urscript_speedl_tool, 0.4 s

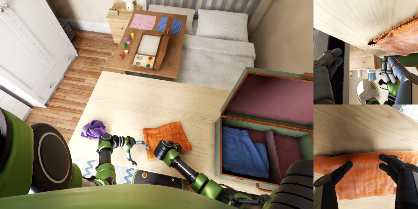R 89 974 172, -4 100 4, -97 -3 -25, 59, tips 0 -38 145, 12 37 147, -12 38 146. L -96 965 157, 65 60 -46, 65 -13 75, 106, tips 0 62 146, 12 -61 147, -12 -61 147. Base. Head 8 62. Camera 1032, 0 88 47, 100 0 0

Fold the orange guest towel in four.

speedl(in_tool([0.000, 0.000, 0.000, 0.00, 0.00, 0.00]), a=5) # right
rq_move(135) # right
set_thumb([0.000, 0.000, 0.000]) # right
set_index([0.000, 0.000, 0.000]) # right
set_middle([0.000, 0.000, 0.000]) # right
speedl(in_tool([-0.034, 0.108, -0.040, 0.24, 0.38, 0.14]), a=5) # left
rq_move(33) # left
set_thumb([0.000, 0.000, 0.000]) # left
set_index([0.000, 0.000, 0.000]) # left
set_middle([0.000, 0.000, 0.000]) # left
set_base([0.000, 0.000, 0.000])
set_head([0.00, 0.00])
